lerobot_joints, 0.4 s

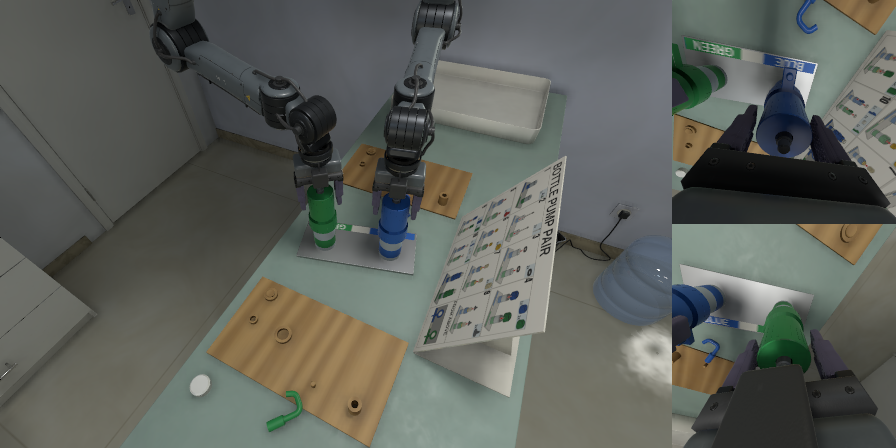R joints -20 14 -34 109 2 -85 41, 242 -103 168, 1 0 -100, -12 -99 0, 72. L joints -6 4 -35 95 3 -88 2, 327 45 168, 0 -1 -100, 50 87 -1, 72. Torso joints 719. Base. Camera 787 -214 724, -63 17 -76, 30 95 -4
{"right_j1.pos": -19.7, "right_j2.pos": 14.2, "right_j3.pos": -34.0, "right_j4.pos": 109.1, "right_j5.pos": 2.2, "right_j6.pos": -84.8, "right_j7.pos": 41.4, "right_grip.pos": 77, "left_j1.pos": -5.9, "left_j2.pos": 3.5, "left_j3.pos": -34.8, "left_j4.pos": 94.8, "left_j5.pos": 2.7, "left_j6.pos": -87.8, "left_j7.pos": 2.4, "left_grip.pos": 77, "t1.pos": 718.9, "forward.pos": 0.0, "left.pos": 0.0, "turn_left.pos": 0.0}

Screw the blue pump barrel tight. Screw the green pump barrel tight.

{"right_j1.pos": -19.3, "right_j2.pos": 13.2, "right_j3.pos": -28.6, "right_j4.pos": 108.5, "right_j5.pos": -21.8, "right_j6.pos": -84.9, "right_j7.pos": 10.0, "right_grip.pos": 77, "left_j1.pos": -5.0, "left_j2.pos": 2.8, "left_j3.pos": -39.7, "left_j4.pos": 93.6, "left_j5.pos": 27.2, "left_j6.pos": -87.8, "left_j7.pos": 33.5, "left_grip.pos": 77, "t1.pos": 718.9, "forward.pos": 0.0, "left.pos": 0.0, "turn_left.pos": 0.0}
